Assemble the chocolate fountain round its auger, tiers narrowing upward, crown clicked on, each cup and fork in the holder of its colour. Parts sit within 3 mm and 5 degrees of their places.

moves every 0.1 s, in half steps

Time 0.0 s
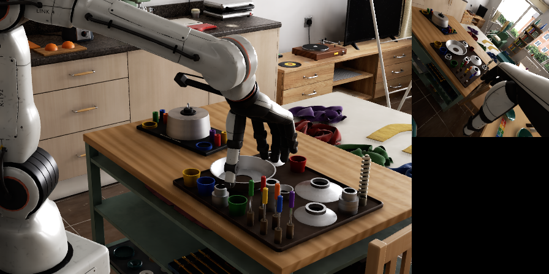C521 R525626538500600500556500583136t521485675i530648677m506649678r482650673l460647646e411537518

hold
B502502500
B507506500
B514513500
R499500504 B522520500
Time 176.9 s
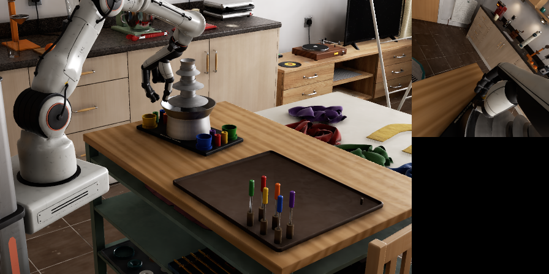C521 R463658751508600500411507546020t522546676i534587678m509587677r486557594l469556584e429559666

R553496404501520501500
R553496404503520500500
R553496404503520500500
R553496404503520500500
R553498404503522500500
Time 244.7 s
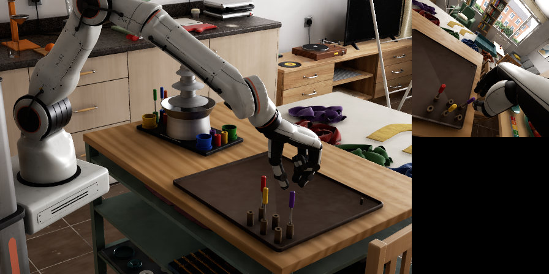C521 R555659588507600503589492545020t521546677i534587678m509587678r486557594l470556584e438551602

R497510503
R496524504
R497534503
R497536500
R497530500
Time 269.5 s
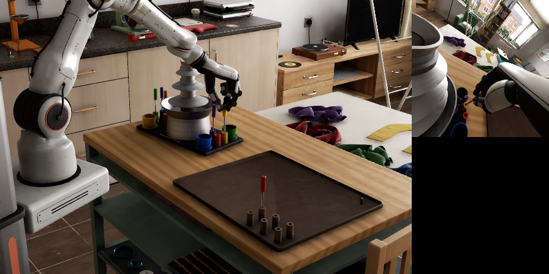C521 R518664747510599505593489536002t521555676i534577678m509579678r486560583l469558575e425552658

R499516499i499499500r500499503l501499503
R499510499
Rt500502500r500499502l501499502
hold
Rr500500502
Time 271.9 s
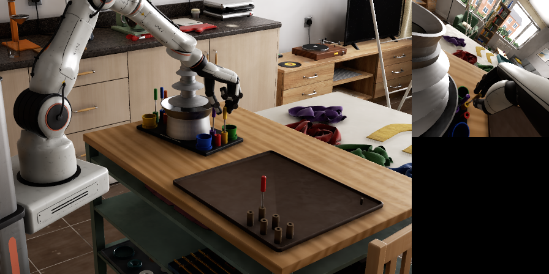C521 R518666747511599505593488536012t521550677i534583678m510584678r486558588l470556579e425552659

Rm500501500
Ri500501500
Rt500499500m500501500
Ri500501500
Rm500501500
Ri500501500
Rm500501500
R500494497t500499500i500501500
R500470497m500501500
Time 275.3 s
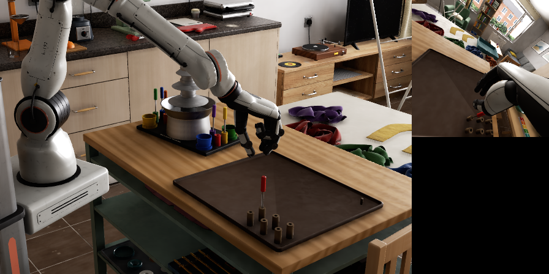C521 R537654624508600504593491535020t521548677i534589678m510589678r486558588l470556579e415540618

R513508405
R510520429
R506528459
R502520483
R498506496
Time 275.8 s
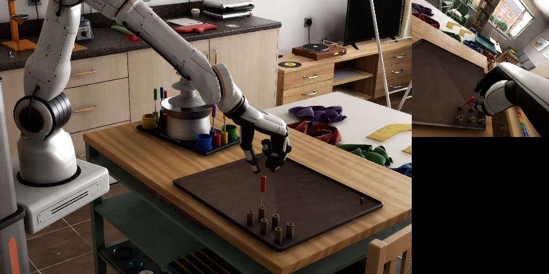C521 R539659610507600504594492535020t521548677i534589678m510589678r486558588l470556579e421542613

hold
hold
hold
hold
R497500503
hold
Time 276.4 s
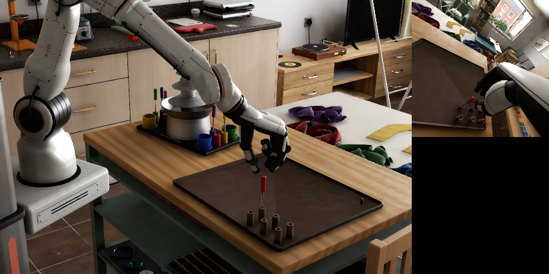C521 R539659611507600503594493535020t521548677i534589678m510589678r486558588l470556579e421542613

R497498503
hold
R499498501
hold
R499506501t501498500i500498500m499498500r500500503l500500502
R499516501499498499500
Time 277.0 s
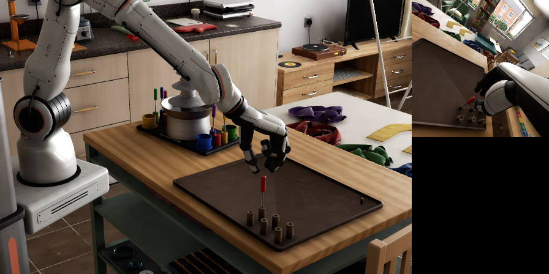C521 R539660611507600503593493535020t521547677i534588678m509588678r486558589l469556580e421542613

R499528501r500500503l500500502
R499538501r500500503l500500502
R499538501l501500502
R497526500r500499502l501500502
R496512502r500499502
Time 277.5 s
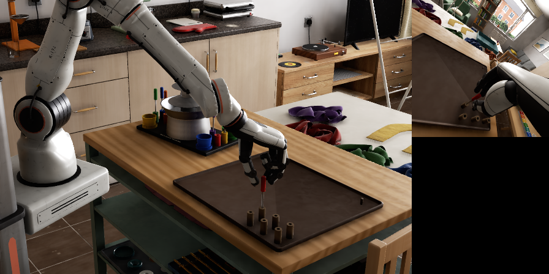C521 R539668611507600502593492535020t521546677i534587678m509587678r486558593l470556584e426543612

Rr500499501l500499501
hold
R500498500
hold
Rt500506500i500494500m500495500
R499496501
Rt500506500i500494500m500495500
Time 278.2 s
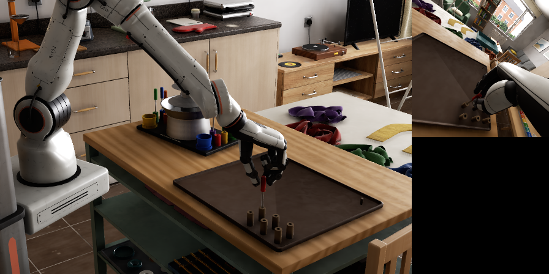C521 R539668611507600502593492535010t521551677i534582678m509583678r486557594l469555584e426544612

Rt500506500i500494500m500495500
Rt500506500i500494500m500495500
Rt500506500i500494500m500494500
Rt500503499i499498499m500499499
Rt500507497i499497498m500497498r500500498l501501498
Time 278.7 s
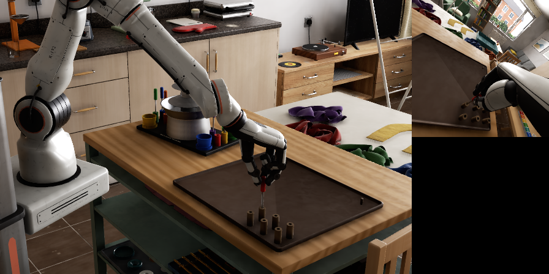C521 R539668611507600502593492535003t521554678i534577679m509579679r486557594l469555584e426543612

Rt501511496i498496498m500496497r500500496l501501496
Ri499495498r500500496
R497488500i499494498m500494497r500500496l501501496
R497468500r500500496l501501497
R499440501r500500496l501501497
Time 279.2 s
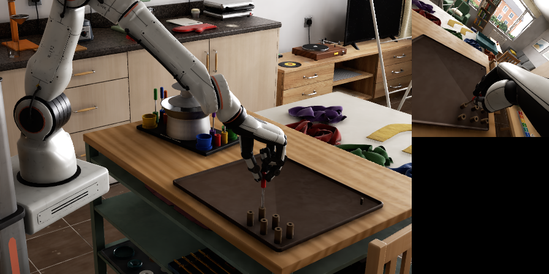C521 R539664611508600502593492535001t522556677i534576678m509579678r486557587l470557578e424543613

R497414506t500510497r500501496l500501497
R492416528500504500500
R484446565500510500500i498496499r500501496l500501497
R479474591500514500500
R478490592500514500500r499501497l500501497
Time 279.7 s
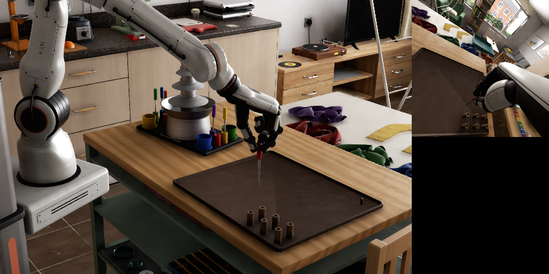C521 R536649625508600502596492528001t522556677i534576678m509579678r486558582l470558574e411539618

R479496585501514501500
R483498573501512501500i499495498r499502498
R484498563501510501500
R486498555501510501500
R486498555500510500500r500502499
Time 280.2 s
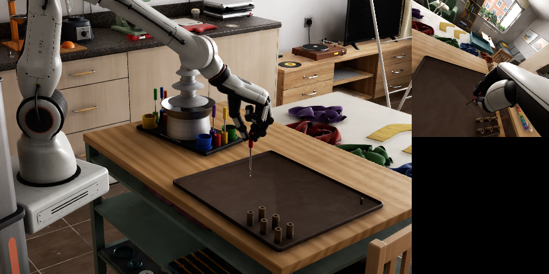C521 R532649643508600501598492517001t522556677i534576678m509579678r486560580l469559573e406538621

R486496555500510500500
R487496557501510499500
R488498553501510499500
R487500560501512501500
R483500570501514501500
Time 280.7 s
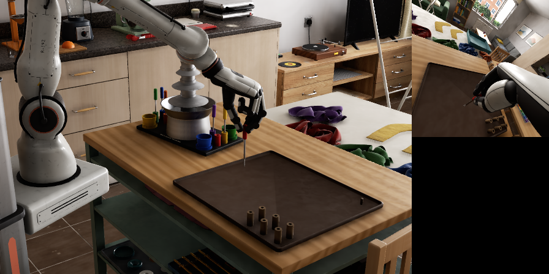C521 R529649659508600501599492507001t522556677i534576678m509579678r486561580l469559572e405538623

R482498577500516500500
R479496588500518500500
R480496599500520500500
R478498604500520500500
R477500605500520500500
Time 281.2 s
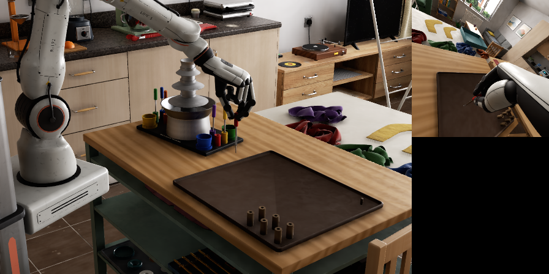C521 R523648686508600499599492489001t522556677i534576678m509579678r486561580l469559572e409539630

R477500602500520500500
R477498602501520501500
R477498605501520501500
R475498604501518501500
R475498604500518500500
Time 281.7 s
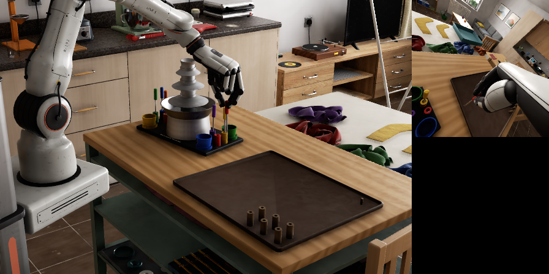C521 R517648714508600498595492470001t522556677i534576678m509579678r486561580l469559572e417544647

R477498602500518500500
R477502602501516501500
R477504602503516500500
R481514581503512500500
R488526553500508500500
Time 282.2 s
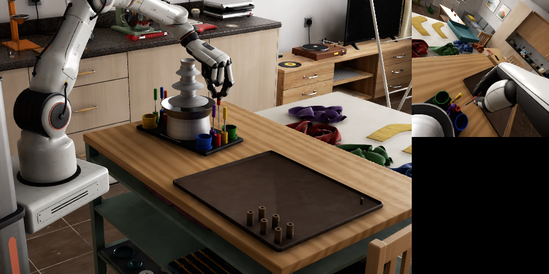C521 R512650740508600496589492456001t522556677i534576678m509579678r486561580l469559572e423556667

R495524523501506501500
hold
R500498497
hold
hold
hold
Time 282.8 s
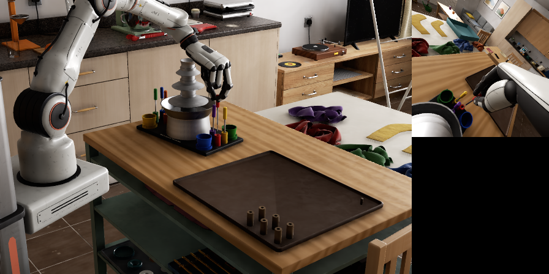C521 R511653742507600497589492454001t522556677i534576678m509579678r486561580l469559572e424559670

R501498496
R501498493
hold
hold
hold
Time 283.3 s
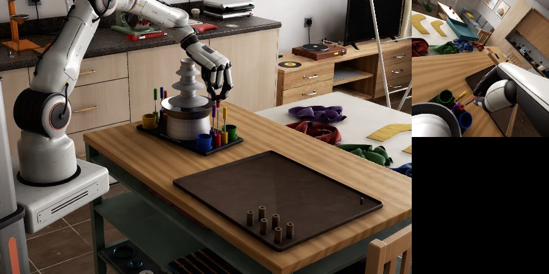C521 R512653741507600497589493454001t522556677i534576678m509579678r486561580l469559572e424559670

R499504501
R499510504
R499512504
R500510500
R500508497
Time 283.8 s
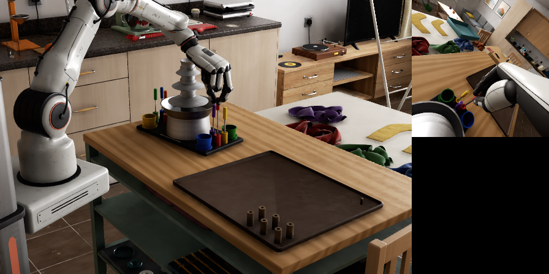C521 R512656742507600497589492454001t522556677i534576678m509579678r486561580l469559572e424560671

R500508497
R499506499
hold
hold
hold
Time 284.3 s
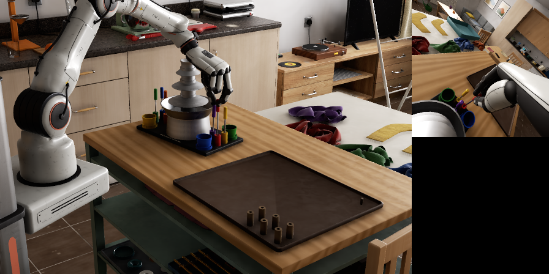C521 R511657742507600497589493454001t522556677i534576678m509579678r486561580l469559572e424560672

R500498497
R500508494t501508497i499497499m499496498
R498518493t501507498i499498499m499497499
R500522494t500506498m500497499r500500501l501500501
R500518497t500505498i500498499m500498499r500499502l501499502
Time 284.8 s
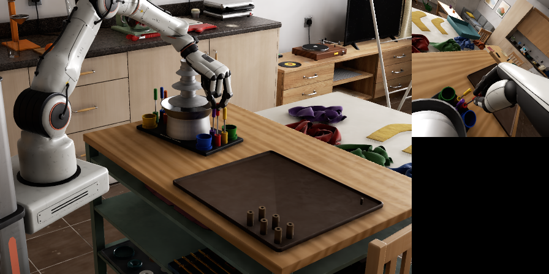C521 R512661742507600497589493454001t522556677i534577678m509579678r486561580l469559573e425561672

R500518497t500504499r500498503l501499503
R500518497m500498499r500498503l501499503
R500518497t500504499r500499503l501499503
R499516499t500504499i499499500r500499503
R499508499l500499502
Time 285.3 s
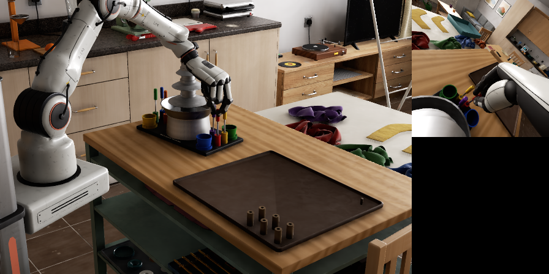C521 R511666742507600497589493454002t522555677i534577678m509579678r486559585l470557577e426562673

Rt500503499r500500502l500499502
Rr500500502
hold
Rt500499500i500501500m500501500l501500501
Rt501499500
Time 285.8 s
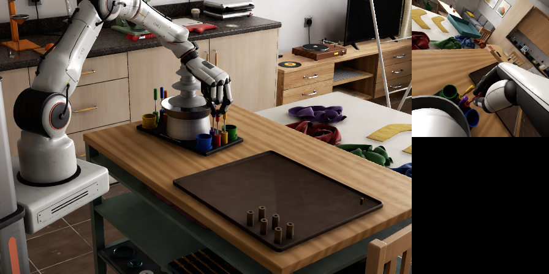C521 R511666742507600497589493454003t522554677i534578678m509580678r486558588l470556579e426563673

hold
Rt501499500i500501500m500501500
hold
Rt500499500i500501500
Rt499499500
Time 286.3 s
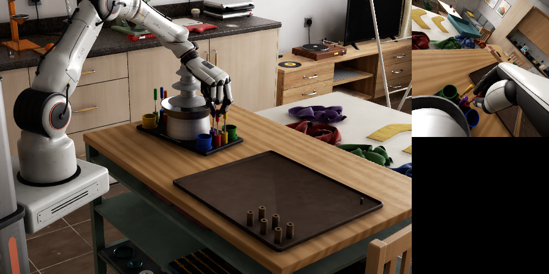C521 R511666742507600497589493454006t523553677i534579679m509581678r486558588l470556580e426563673

hold
hold
Ri500501500m500501500
hold
hold
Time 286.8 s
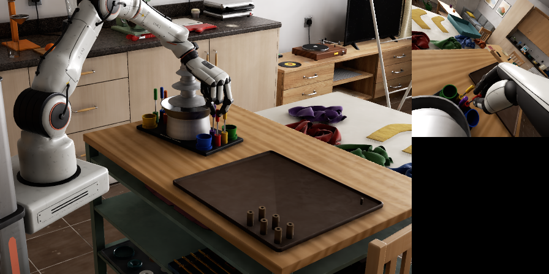C521 R511666742507600497589493454008t522552677i534580679m509582678r486558588l470556580e426563673

Ri500501500
Rm500501500
Ri500501500
Ri500501500
Rm500501500
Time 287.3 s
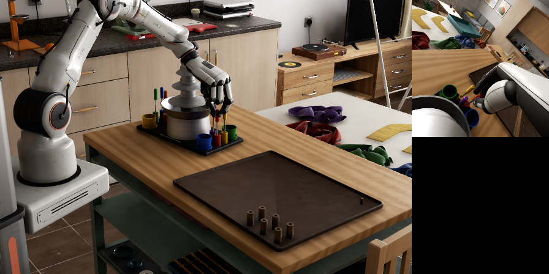C521 R511666742507600497589493454009t522552677i534581678m509583678r486558588l470556580e426563673

Ri500501500
hold
Ri500501500m500501500
Ri500501500
hold
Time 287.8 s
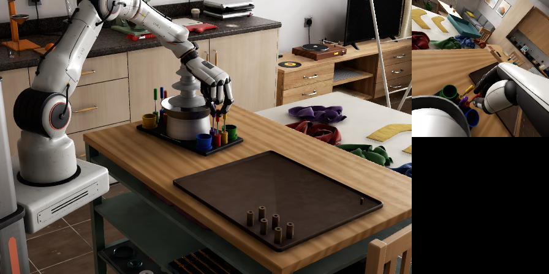C521 R511666742507600497589493454010t522552677i534583678m509584678r486558588l470556580e426563673

Ri500501500m500501500
hold
Ri500501500
Rm500501500
Ri500501500
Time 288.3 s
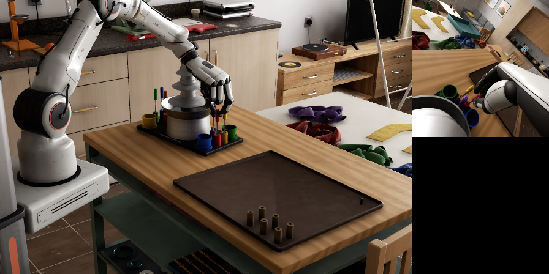C521 R511666742507600497589493454011t522552677i534584678m509586678r486558588l470556580e426563673

hold
Ri500501500m500501500
hold
Ri500501500
Rm500501500
